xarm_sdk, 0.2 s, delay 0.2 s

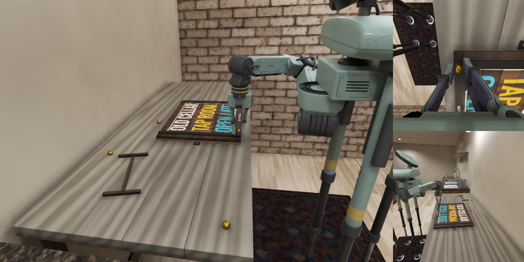R 477 -114 57, 0 0 -100, 100 0 0, 18. Base. Camera 451 808 479, 19 -89 -42, -98 -19 -4
arm.set_servo_cartesian([477.1, -113.5, 57.2, 179.9, -0.2, 90.1])
arm.set_gripper_position(127)
base.move(0.0, 0.0, 0.0)

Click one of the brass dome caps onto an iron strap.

arm.set_servo_cartesian([477.1, -113.6, 51.8, 179.9, -0.2, 90.1])
arm.set_gripper_position(71)
base.move(0.2, -0.2, 0.0)
